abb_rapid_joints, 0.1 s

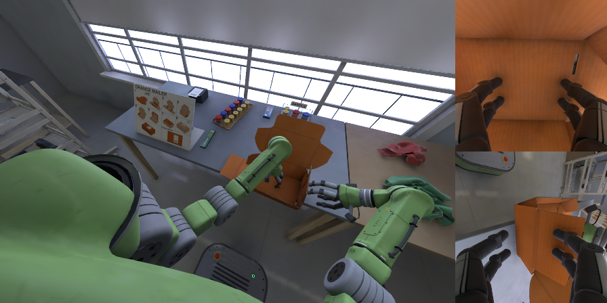R joints 25 -16 78 41 104 -145 -43, 483 -204 880, 8 70 -71, -3 71 70, 73, tips 18 -45 147, 18 44 147, -18 45 147, -18 -45 147. L joints -24 8 44 55 50 -134 -19, 520 1 797, 1 0 -100, 4 100 0, 95, tips 19 56 146, 18 -55 146, -18 -55 147, -18 56 146. Torso joints 655. Base. Camera 99 30 1495, 56 26 -78, 41 -91 0
T_ROB_R: MoveAbsJ [25.5,-16.5,77.7,40.7,104.2,-145.4,-43.0], vmax, fine, tool0;
T_ROB_R: g_MoveTo 72.9;
T_ROB_R: Set_thumb [18.5,-44.7,146.6];
T_ROB_R: Set_index [18.4,44.2,146.5];
T_ROB_R: Set_middle [-18.4,44.8,146.8];
T_ROB_R: Set_ring [-18.4,-44.8,146.5];
T_ROB_L: MoveAbsJ [-23.9,7.9,43.6,54.7,49.8,-134.0,-18.7], vmax, fine, tool0;
T_ROB_L: g_MoveTo 95.1;
T_ROB_L: Set_thumb [18.7,55.7,146.0];
T_ROB_L: Set_index [18.4,-55.4,146.4];
T_ROB_L: Set_middle [-18.4,-55.4,146.6];
T_ROB_L: Set_ring [-18.4,56.2,146.2];
Set_torso [654.7];
Set_base [0.0,0.0,0.0];

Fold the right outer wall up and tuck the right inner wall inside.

T_ROB_R: MoveAbsJ [22.2,-18.7,76.5,45.0,101.4,-140.5,-44.3], vmax, fine, tool0;
T_ROB_R: g_MoveTo 75.9;
T_ROB_R: Set_thumb [18.4,-45.5,146.6];
T_ROB_R: Set_index [18.4,46.2,146.6];
T_ROB_R: Set_middle [-18.4,46.4,146.8];
T_ROB_R: Set_ring [-18.4,-45.0,146.5];
T_ROB_L: MoveAbsJ [-23.9,8.3,42.5,54.3,48.9,-133.1,-19.3], vmax, fine, tool0;
T_ROB_L: g_MoveTo 95.7;
T_ROB_L: Set_index [18.4,-55.9,147.0];
T_ROB_L: Set_middle [-18.4,-55.1,147.0];
T_ROB_L: Set_ring [-18.4,53.3,147.2];
